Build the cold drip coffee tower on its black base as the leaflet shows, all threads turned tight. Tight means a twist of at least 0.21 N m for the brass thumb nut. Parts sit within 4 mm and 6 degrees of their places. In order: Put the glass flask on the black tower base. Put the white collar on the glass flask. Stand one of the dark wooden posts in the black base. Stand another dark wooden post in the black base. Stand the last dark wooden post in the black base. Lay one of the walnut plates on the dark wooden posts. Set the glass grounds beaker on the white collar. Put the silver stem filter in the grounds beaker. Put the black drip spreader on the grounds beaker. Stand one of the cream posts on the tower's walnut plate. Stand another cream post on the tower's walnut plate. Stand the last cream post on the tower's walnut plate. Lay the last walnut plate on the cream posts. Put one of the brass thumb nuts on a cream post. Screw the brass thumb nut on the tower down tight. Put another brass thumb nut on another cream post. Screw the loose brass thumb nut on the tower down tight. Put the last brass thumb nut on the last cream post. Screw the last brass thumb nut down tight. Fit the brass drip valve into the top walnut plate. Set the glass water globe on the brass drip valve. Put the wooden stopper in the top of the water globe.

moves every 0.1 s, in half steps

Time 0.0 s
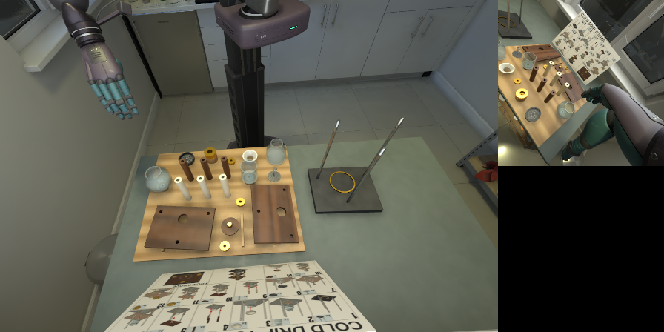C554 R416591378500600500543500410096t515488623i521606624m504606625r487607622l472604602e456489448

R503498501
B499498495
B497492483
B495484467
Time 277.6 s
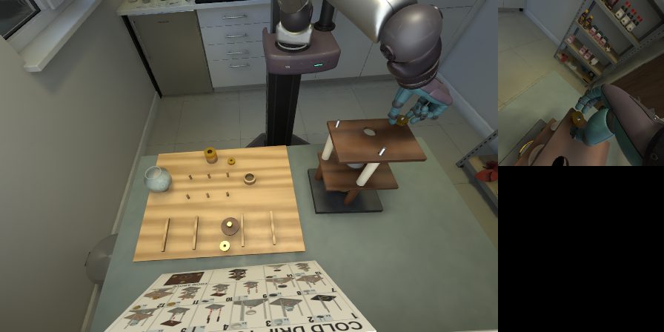C554 R587594351500600499597501523032t515524625i524570625m506571625r490541566l478539560e519525418

R497504503501454499500
hold
hold
hold
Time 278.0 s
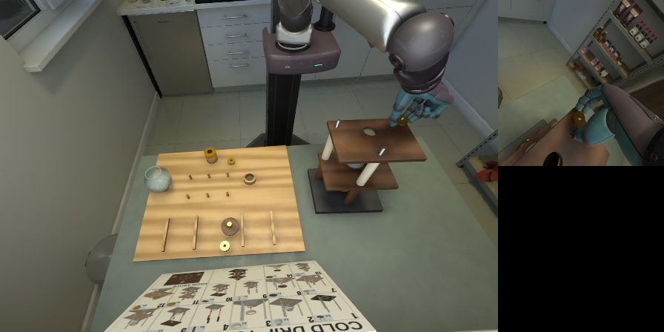C554 R587595351500600500593500537032t515524625i524570625m506571625r490541566l478539560e520530413

hold
R499498501500506500500t500505500i500496500m500495500
R499498501500516500500
R499498501500534500500t500505500i500496500m500495500
R497498503500556500500t500500499i500496500m500495500
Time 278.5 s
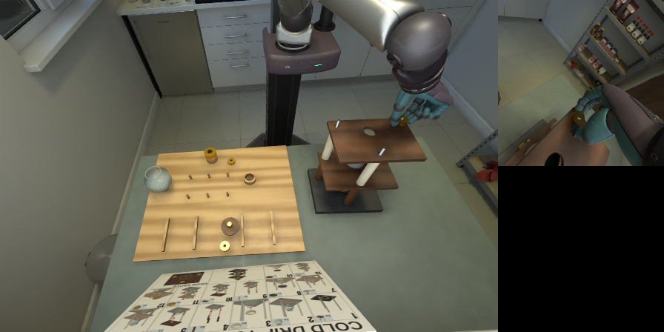C554 R587595350500600500595500531024t515527625i524566625m506566625r490541566l478539560e520529415

R499498504500584500500i500496500m500495500
R497498503500606500500t501503499i499500500m500499499
R497498503500622500500t501510498i499498499m500497498r500500498l501501498
R497496500499628499500t502516496i499495498m500494497r500500497
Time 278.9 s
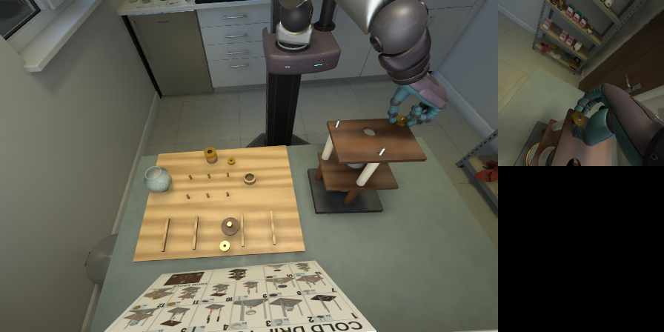C554 R588595351499600500599501489022t515527624i524565625m506565625r490541566l478539560e520517427

R499496501499630499500t502517496i499492498m500493498l501500497
R501494501497628500500i499492498m500493498r500500497l501500497
R501494501497620500500t503515496r500500497
R500494500497610500500r500500497l500500498
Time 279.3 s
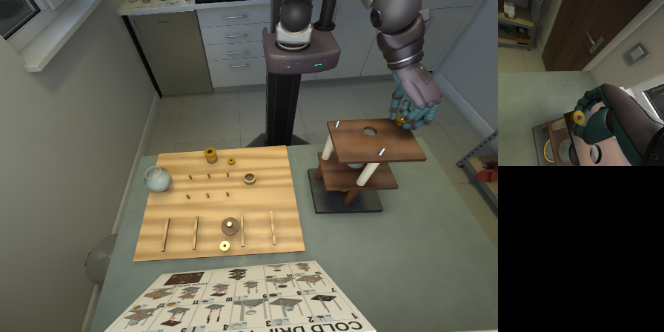C554 R587595351499600501569502428019t514530624i524564625m506563625r490540562l479539556e534505442

R500494500497602500500r500500497l500500498
R500494500497600500500
R500494500497600500500r500501497l500501498
R501496501497608500500
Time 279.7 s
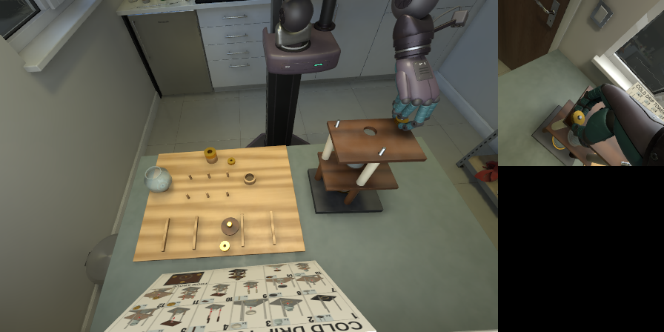C554 R587595351500600502513502401019t514530624i524564625m506563625r490540559l479540553e551502450

R501496501496616501500
R501498501497626503500r500501499l500501498
R501498501497630503500
R501498501497632503500e595554454
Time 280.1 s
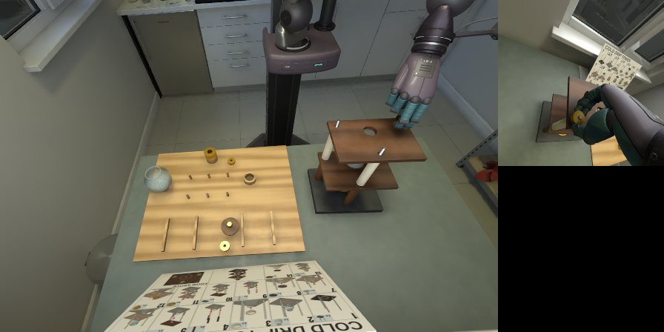C554 R587595351501600501458501409019t513530624i524564625m506563625r490542557l478541552e567506450

R501498501499632504500m500494498r500501499
R500498500500632503500t505516496
R500498500501632501500
R500498500501628501500
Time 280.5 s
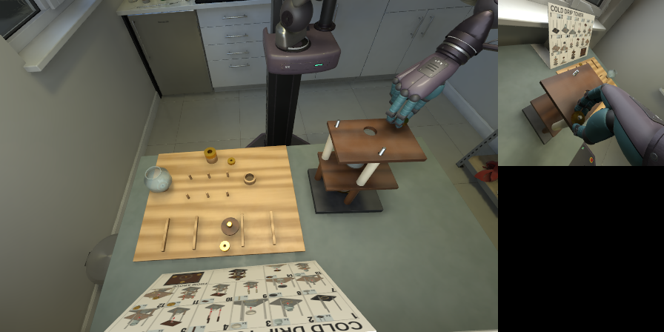C554 R588595351501600500405501468019t513530624i524564625m506563625r490543556l478541551e580516441

R500500500501622501500
R499500501501604501500
R499498501501582501500
R497498500501556501500
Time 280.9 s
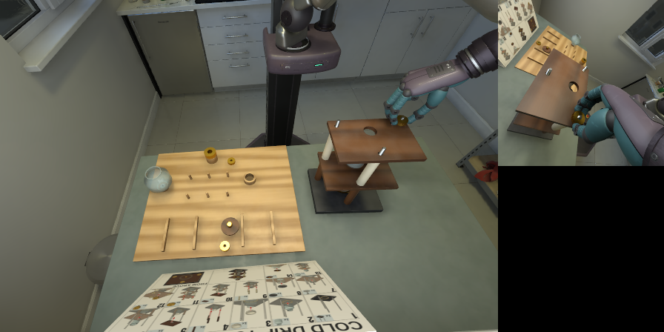C554 R588595351500600499402500522019t513530624i524564625m506564625r490543556l478541551e585528428

hold
hold
hold
hold
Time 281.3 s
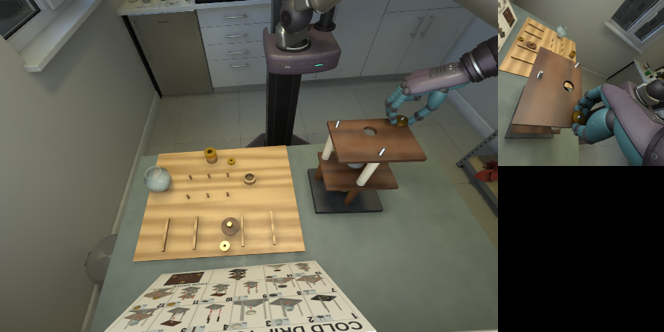C554 R588595351500600500408500540019t513530624i524565625m506564625r490543556l478541551e585532425

R497498500500498500500t506515495
R499498501500488500500t503507498i499496499m500497499
R499498501500474500500t500499500i500501500m500501500
R499496501500448500500t500498500i500502500m500502500
R499494501500424500500t500496500i500504500m500504500
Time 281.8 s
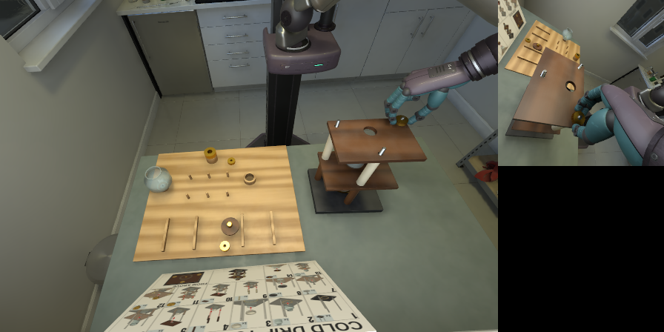C554 R588595350500600500404500529023t513528624i524566625m506566626r490543556l478541551e585529427

R500494503500396500500t501494500i500505500m500506500r500499502l500499501
R500494506500378500500i500503500r500499504l500499503
R500494506499366501500t501498500m500502500r500497505l501498506
R500496506499362501500t501500500r500499506l500500504
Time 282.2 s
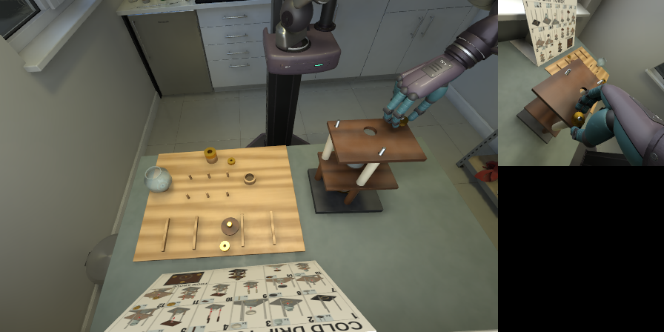C554 R588595350501600500405501470033t514523624i524570625m506571626r490541560l478540554e581517440

R500496506499360501500l500500502
R499496504499360501500r500501503l500500502
R499496504499362501500r500500502
R497496503500364500500r500500502
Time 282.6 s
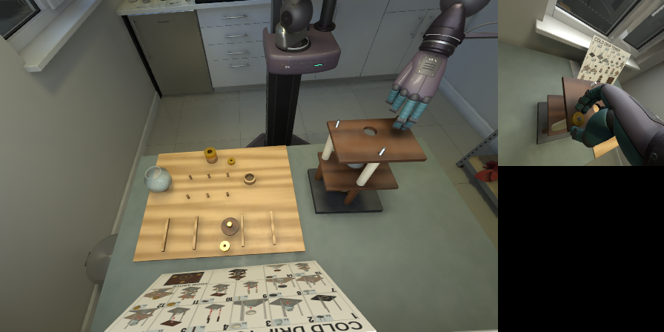C554 R588594350500600501451501413032t515523624i524570625m506571626r490541565l478540557e567506450

R499496501500374500500l501500502
R497494500497386500500
R497494500496394499500
R496494501496400499500
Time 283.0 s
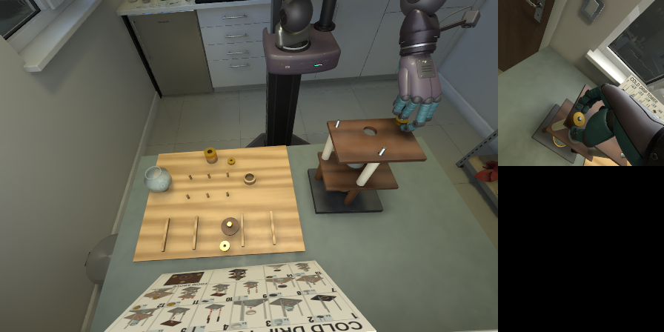C554 R588595351499600501515501401032t515523624i524570625m506571626r490541566l479540559e552502451

R496494501499400499500
R496496501499396499500e382524440
R496496501500384497500
R496496501500376497500
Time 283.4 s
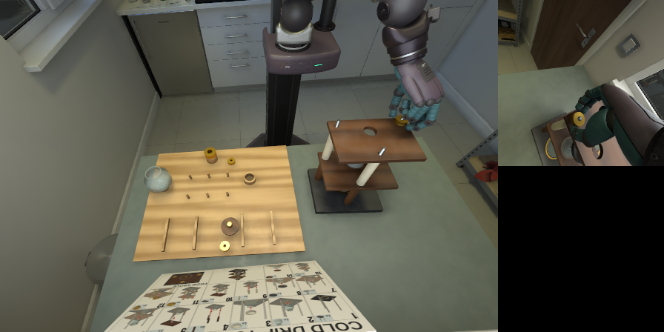C554 R588595351498600501565502424032t515523624i524570625m506571626r490541566l479540559e535505442

R496496501500376494500
R496498501500388494500
R496500501500410494500
R496502501501434496500
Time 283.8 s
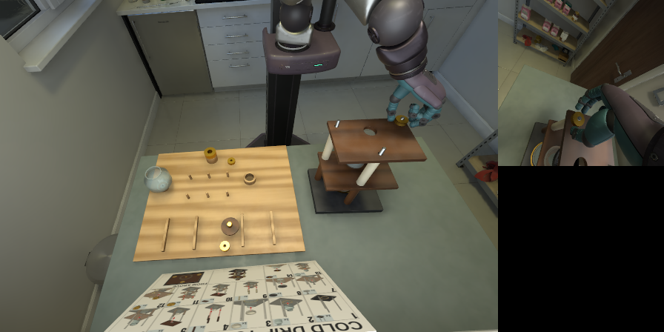C554 R588595351499600499597501476032t515523624i524570625m506571626r490541566l479540559e521515429

R497502503501462499500
hold
R499500501500494500500
hold
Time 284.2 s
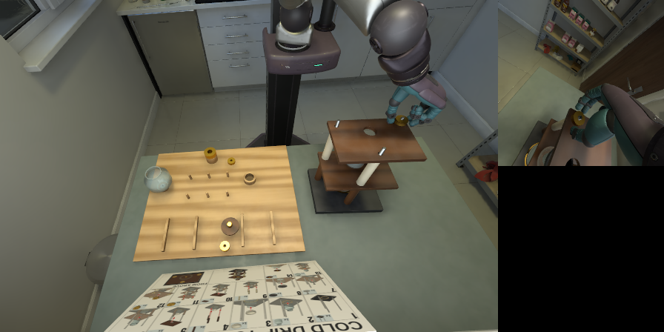C554 R587595351500600500600500493032t515523624i524570625m506571626r490541566l479540559e519519424

R499500501
Rt500503500i500497500m500496500
Rt500504500i500495500m500494500
Rt500504500m500494500
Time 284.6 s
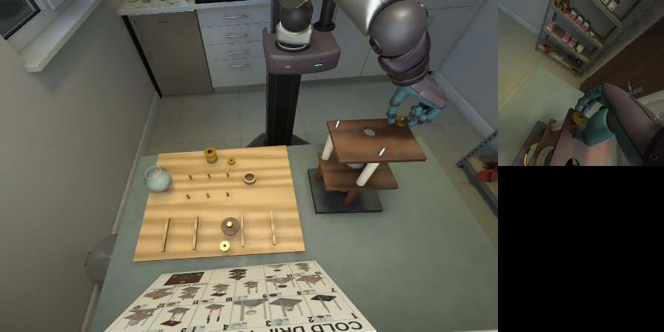C554 R587595351500600500600500493027t515525624i524568625m506568626r490541566l479540559e519520424

Rt500504500i500495500m500500499
Rt500504500i500495500
Rt500499500i500495500
Rt501512497i499494498m500493498r500500499l500500499
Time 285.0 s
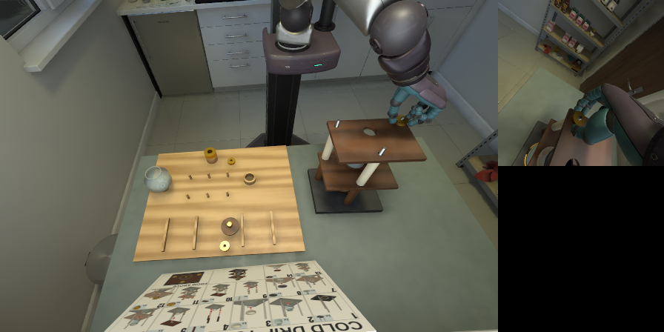C554 R588595351500600500600500493023t515527624i524564626m506567625r490541566l479540559e519519424

Rt503529490i498486495m499485495r500500497l500500498
Rt504530488i498486494m499485494l500500497
R499498501500512500500t503528489m500488496r500500497
R499498501500528500500t503529488i497485494m500487495r500500497l501501498
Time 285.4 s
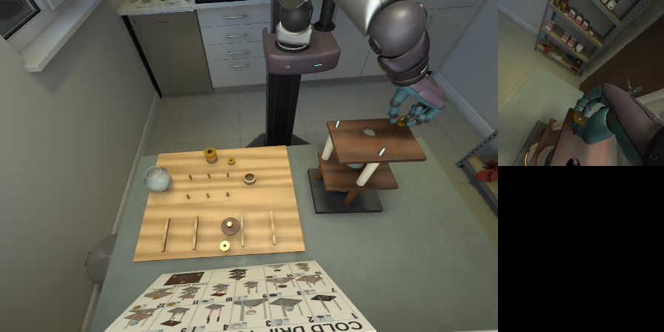C554 R587595351500600500600500490018t515530624i525563625m506564624r490540562l479540556e519519424

R499498501500554500500l501501498
R499496501500576500500r500500497l500501498
R499496501500592500500t504530487i497484494m500486494l500500498
R501496501500598500500t504528488i497485494m500487494r499500497l500500498
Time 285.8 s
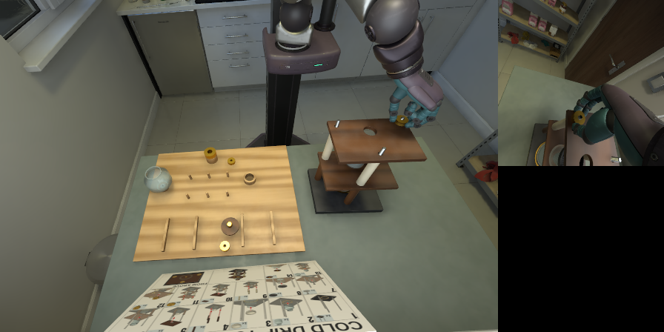C554 R587595351500600501588501452017t515531624i525563625m506564624r491540559l479541554e523512432

R501496501497600500500l500500498
R501496501497602500500t504531487i496484494m499486494r500501498l500501498
R500496500497600500500t505535483i496483493m499484493
R500496500499600499500t507539480i496480492m500482492r500501499l500501499
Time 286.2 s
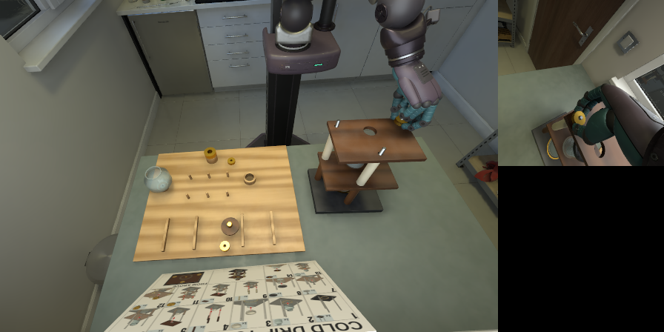C554 R588596351499600501550501414017t514530624i523562625m505563624r490541557l478542551e538504444

R499496499499598499500t507540479m500482491r499501499
R499496499499598499500
R499496499499600501500r500502499
R499496499499604501500
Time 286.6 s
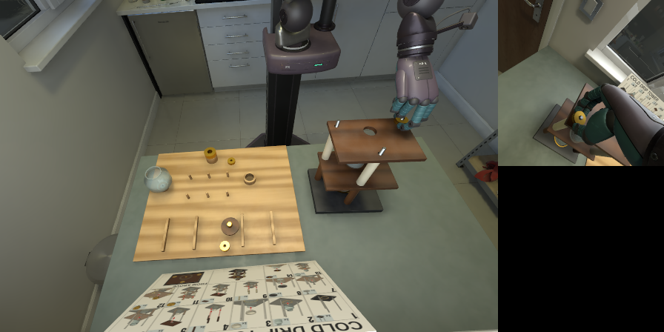C554 R588596351501600501499501400017t513531623i523563625m504563624r490543556l478542551e554503451

R497496500497596503500
R497496500497580503500
R497496500497556503500
hold
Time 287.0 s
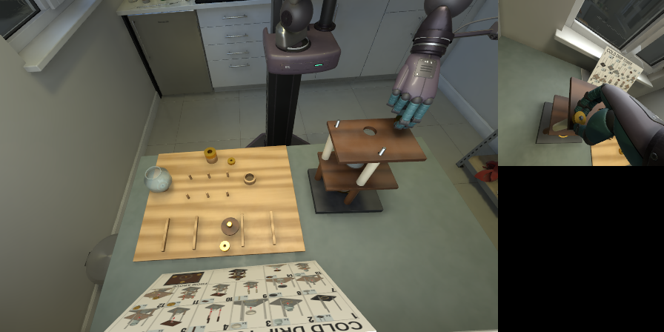C554 R588596351501600499459500409017t511531623i523562625m504564624r490543556l478542551e566505452

R496496501500516503500
Rt512539479m501480490
hold
hold
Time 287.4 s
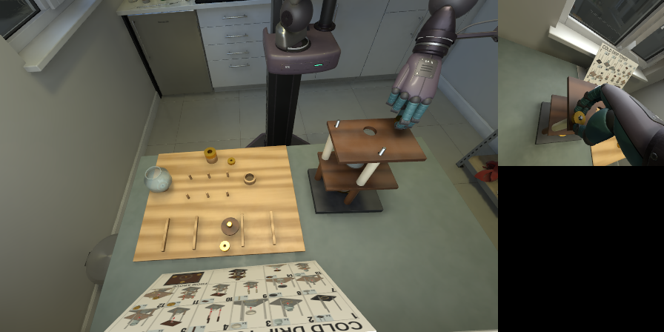C554 R588596351500600499455499411018t512530623i524562625m508564624r490543556l478542551e567506452

R499498501500526500500
R499498501500546500500
R499498501500546500500
R499496501500530500500t513541479i497479491
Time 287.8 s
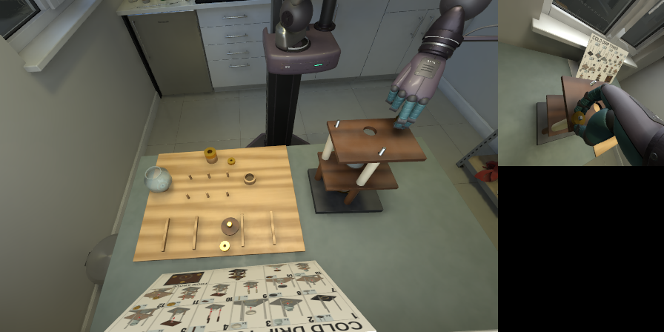C554 R588596351500600500439499421017t510530623i523562625m509564624r490543556l478542551e571508450

hold
hold
hold
Rt516541478
R500498500500510500500
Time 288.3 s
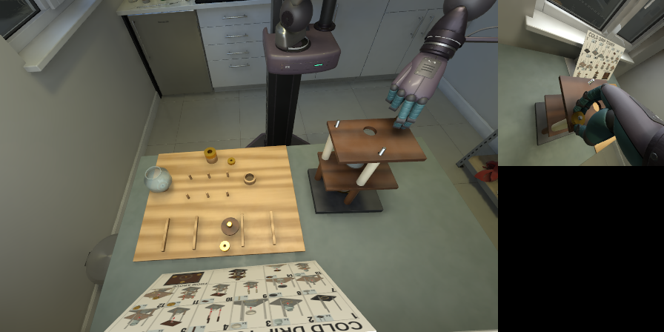C554 R588596351500600500436499423017t510530623i526561625m510564624r490543556l478542551e572508450

R500498500500526500500
R500498500500534500500
Rt517541477
hold
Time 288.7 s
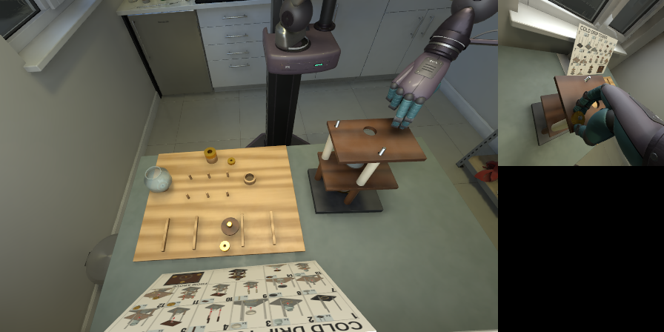C554 R587596351499600500426499432017t510530623i526561625m510563624r490543556l478542551e575510448

Rt518541477m495479489
hold
Rt518541477m498481490
R499496499501504499500t515541477i494478490m502486493
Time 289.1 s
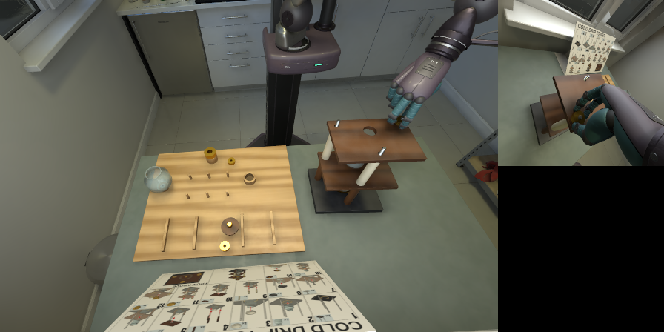C554 R588596351499600500425499434015t515531623i526562625m503560623r490543556l478542551e576510448

R499496499501518499500
R500498497500532500500
R501498499500532500500
Rt511541478i500476490
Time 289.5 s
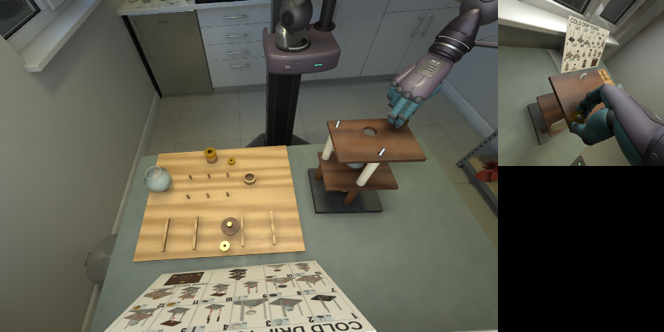C554 R588596351499600500418499443017t517530624i520564625m505560623r490543556l478542551e578512446

hold
Rt510540478
hold
Rt508540478
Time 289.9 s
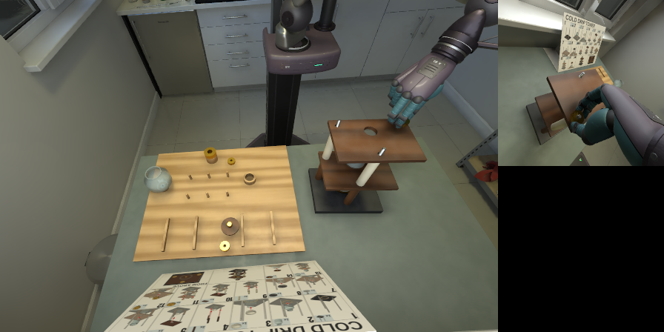C554 R588596351500600500416500446016t518530623i521565625m505560623r490543556l478542551e579513446

R497498500500512500500
R497498500500528500500
R496498501500534500500
R497498503500528500500
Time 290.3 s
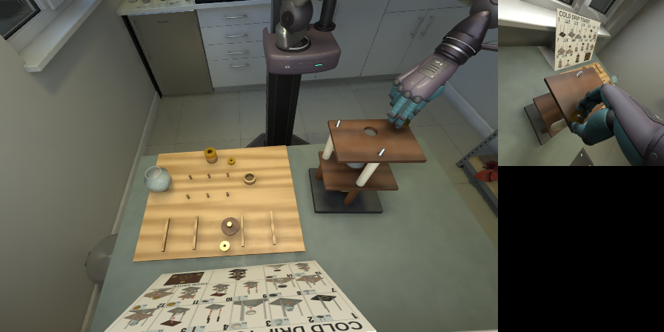C554 R588596350499600500411499454016t516531623i521564625m505560623r490543556l478542551e581515444

Rt508540479
hold
hold
hold
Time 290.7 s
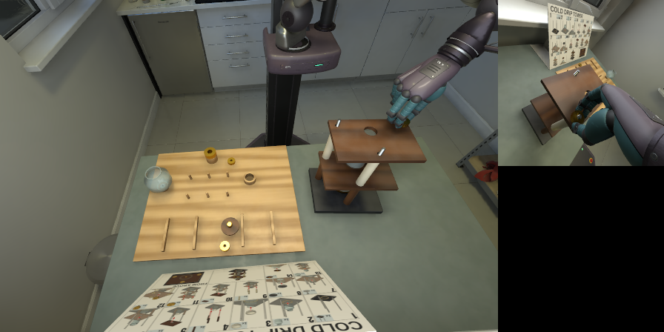C554 R588596350499600500408499460016t515531623i521564625m505560623r490543556l478542551e582516443

R496496504501518499500
R496496504501532499500
R496498501501534499500
hold
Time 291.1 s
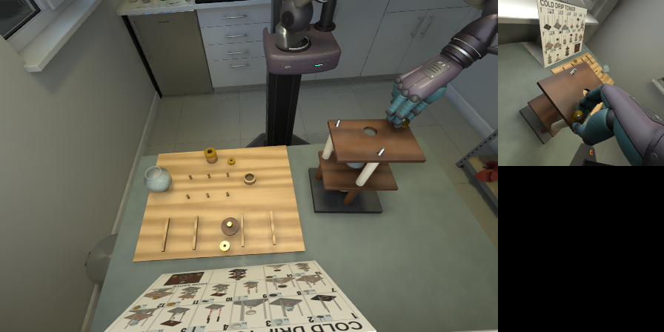C554 R588596350500600500404500470016t514531623i521564625m505561623r490543556l478542551e583518441

hold
R496496504
hold
hold
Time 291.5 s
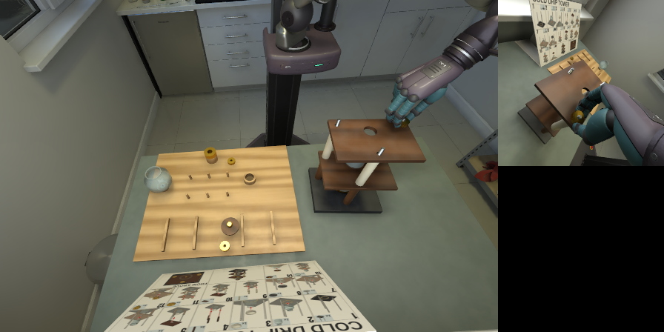C554 R588596350500600500403500475016t513531623i521564625m505561623r490543556l478542551e584519440

R496498504500518500500
R496498504500534500500
R497498503500534500500
hold
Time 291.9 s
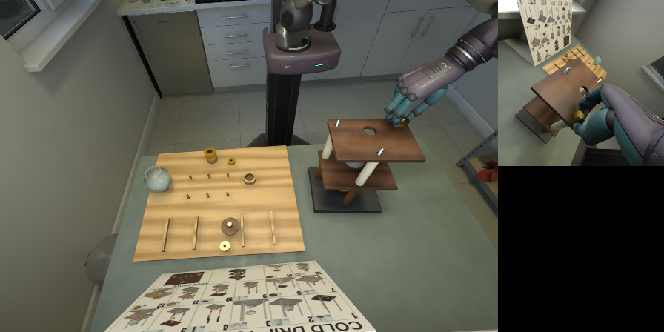C554 R588596350500600500401500486016t512531623i521564625m505561623r490543556l478542551e585521438

hold
hold
hold
R496496504500520500500
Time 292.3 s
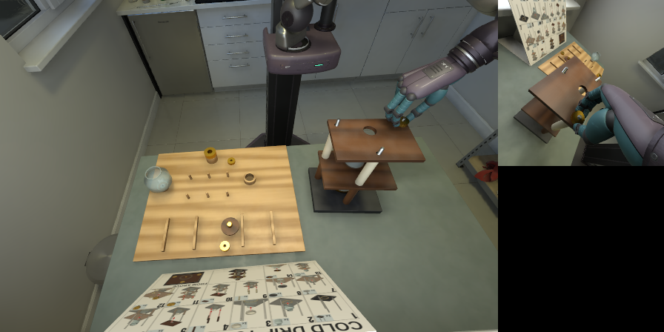C554 R588596350500600500401500490016t512531623i521564625m505561623r490543556l478542551e585522437

R496496504500534500500
R497496503500534500500
hold
R496496504
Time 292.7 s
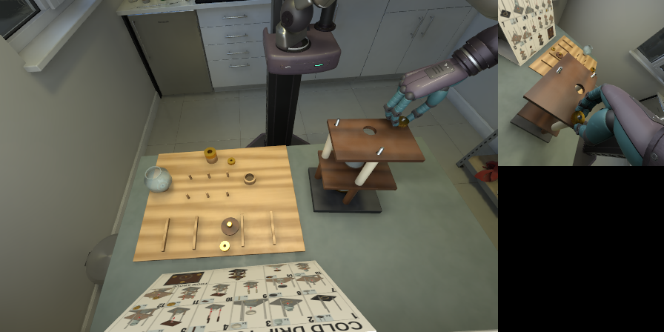C554 R588596350499600500400499504016t510531623i521563625m505562624r490543556l478542551e587525434

hold
hold
R497496503500520497500
R497496503499534499500
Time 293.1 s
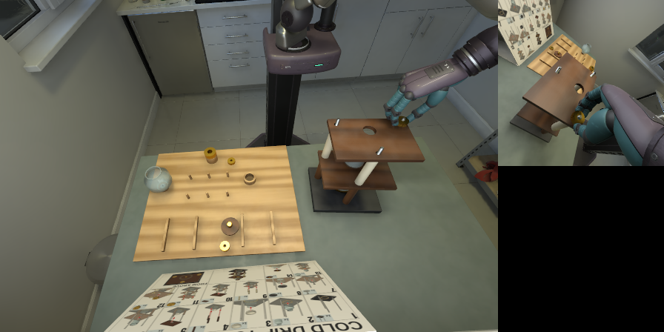C554 R588596350500600500400500507016t511531623i521564625m505561623r490543556l478542551e587525433

R497498503500534500500
R497498503500522500500
hold
hold
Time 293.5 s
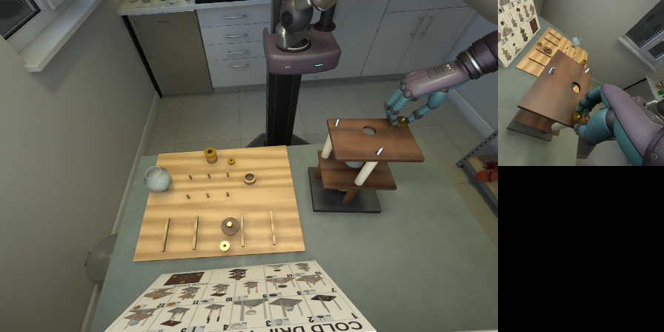C554 R588596350499600500402499520016t510531623i521563625m505562623r490543556l478542551e587528430

Rt515539479
hold
Rt509522493i500488496m500492497
R497496503t499500500i500499500m500499500
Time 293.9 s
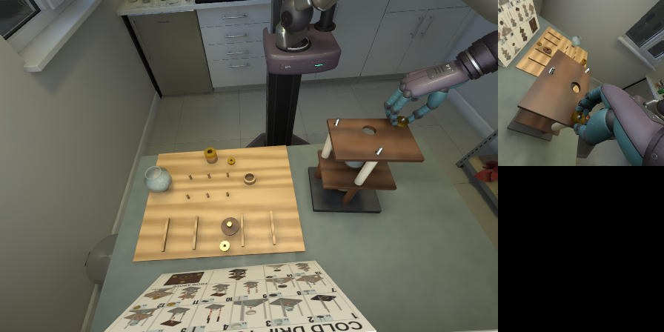C554 R588596350500600500402500521017t511531623i522564625m505562624r490543556l478542551e587528430

Rt500498500i499502500m500502500
Rt500497499i499504500m500504500
Rt502489500i500511500m500511500r500499502l500499501
Rt504488500i501512500m501511501r500496504l501498505
